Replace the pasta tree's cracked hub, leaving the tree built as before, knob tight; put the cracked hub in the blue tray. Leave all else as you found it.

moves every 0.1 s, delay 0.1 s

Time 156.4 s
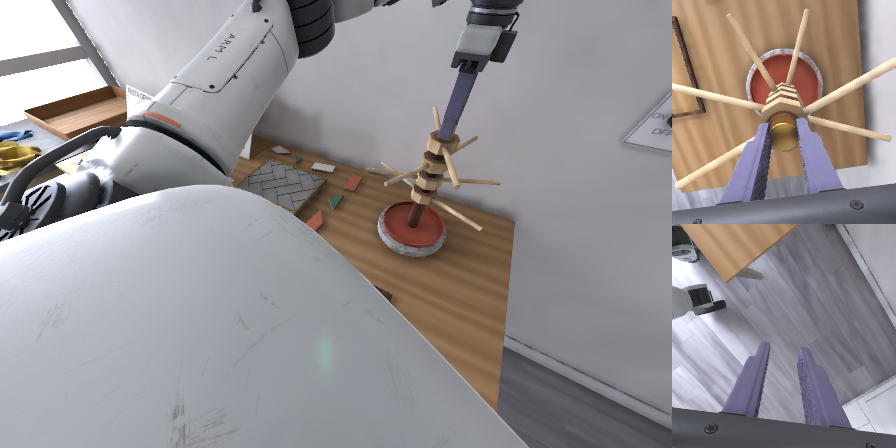C548 R615552246500600500596500527032e605507175 L557560367500600500552500585029e488509343 E553549

L500500500500500500511
hold
hold
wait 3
L500500500500484500500
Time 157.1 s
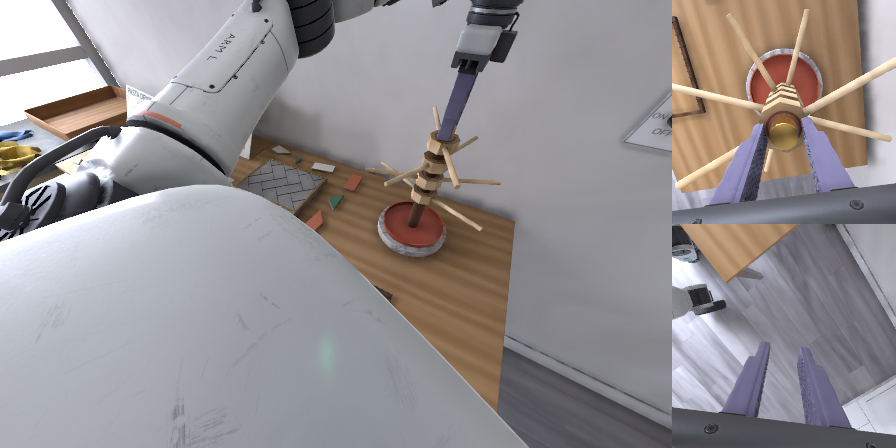C548 R615552246500600500596500527032e605507175 L557560367500600500552500585040e488509343 E553549

L500500500500468500500
L500500500500463500500
L500500500500466500500
L500500500500479500500
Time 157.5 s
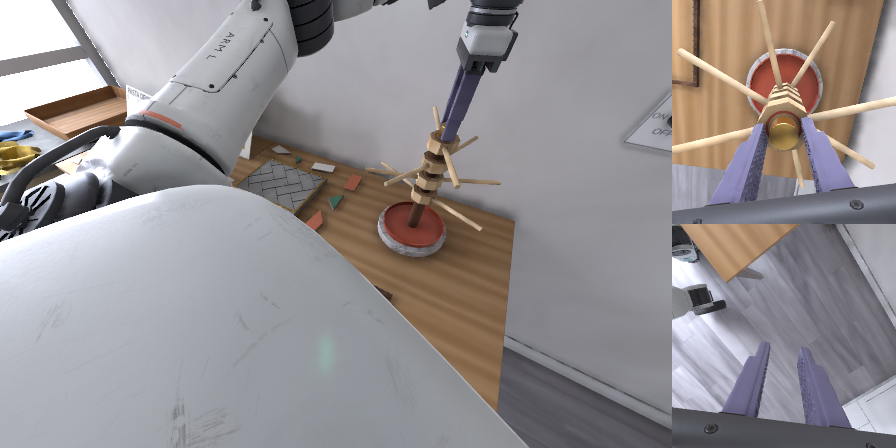C548 R615552246500600500596500527032e605507175 L557560367500600500516500599040e487508343 E553549

L500500500500493500500
L500500500500499500500
L500500500500500500460
hold
hold
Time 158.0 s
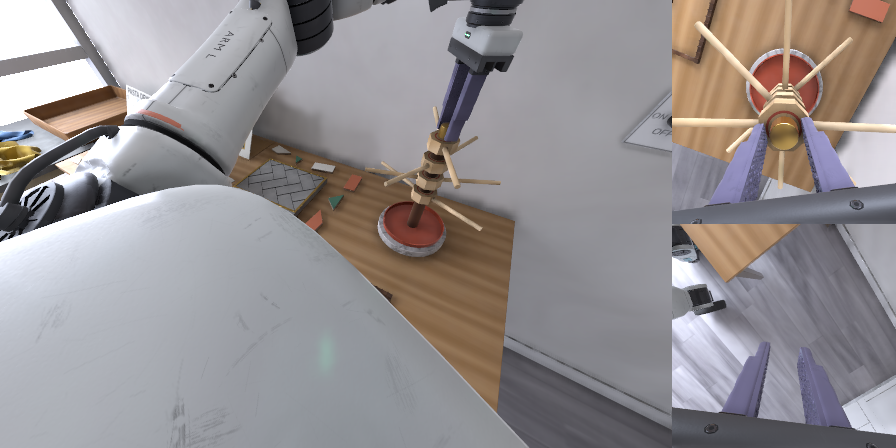C548 R615552246500600500596500527032e605507175 L557560367500600500497500600040e487508342 E553549

hold
hold
hold
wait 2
L500500500500523500500
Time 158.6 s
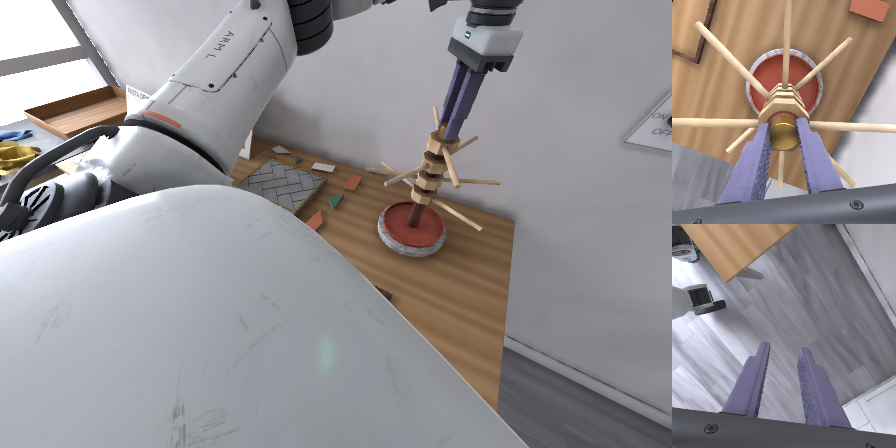C548 R615552246500600500596500527032e605507175 L557560367500600500497500600029e487508342 E553549

L500500500500547500500
L500500500500554500500
L500500500500554500500
L500500500500554500500
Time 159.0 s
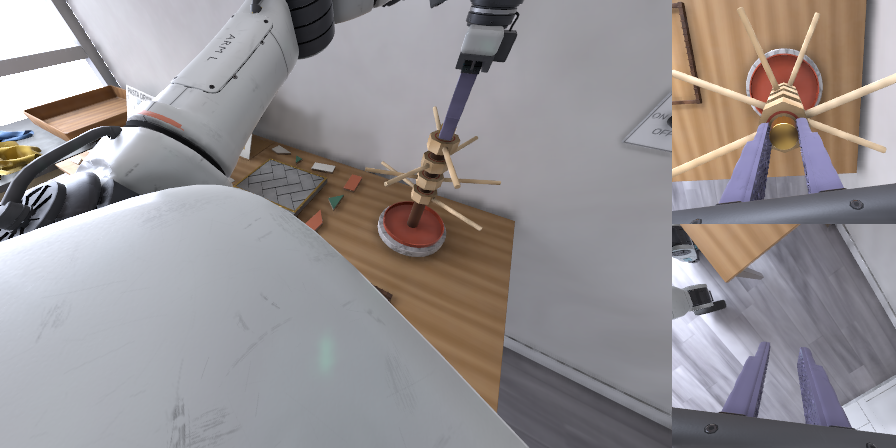C548 R615552246500600500596500527032e605507175 L557560367500600500551500586029e488509343 E553549

L500500500500554500500e499500500
L500500500500555499500
L500500500500555499500
L500500501500554500500
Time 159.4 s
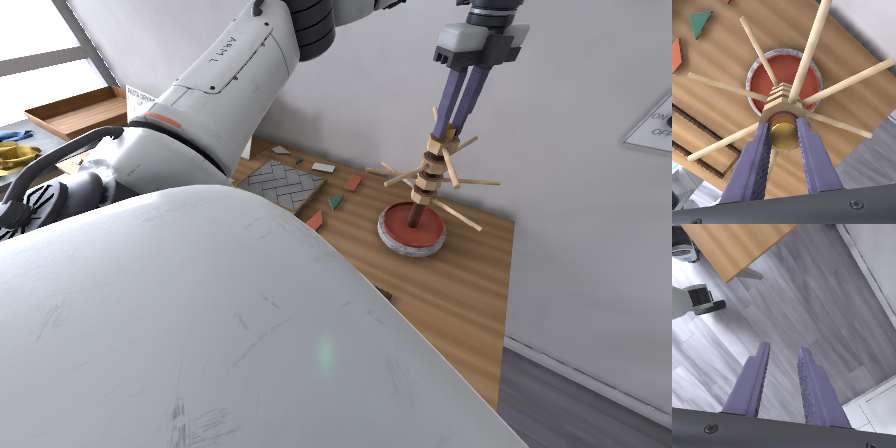C548 R615552246500600500596500527032e605507175 L557560367500600500598500520029e487510343 E553549

L501500501500554500500
L501500500500555499500
L501500500500555499500
L501500500500554499500
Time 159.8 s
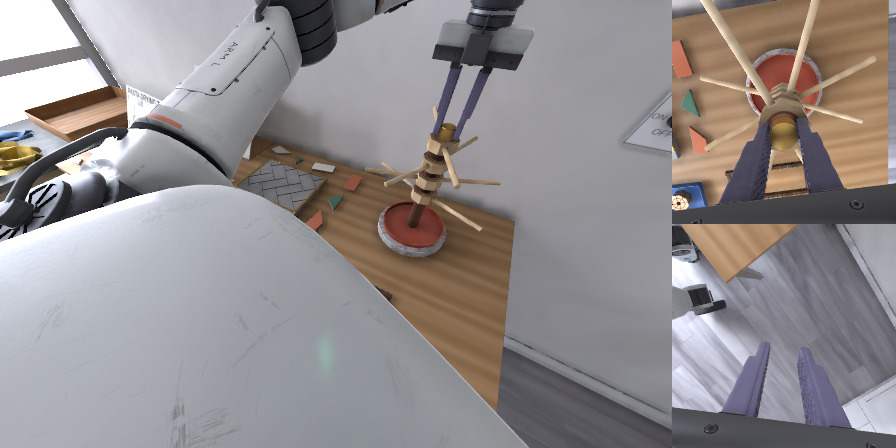C548 R615552246500600500596500527032e605507175 L557560367500600500581500441029e488511344 E553549

L501500500500554499500
L501500500500555500500
L501500500500555500500
L501500500500555500500
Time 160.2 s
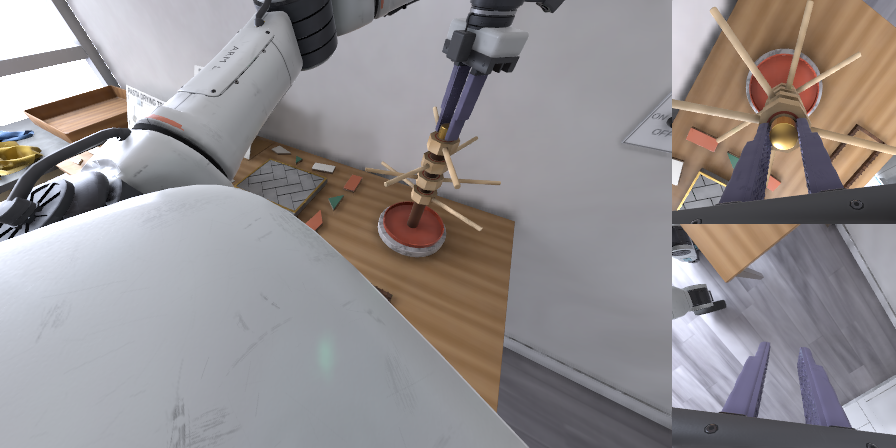C548 R615552246500600500596500527032e605507175 L557560367500600500511500401029e488513344 E553549

L500500500500486500500
L499500500
hold
hold
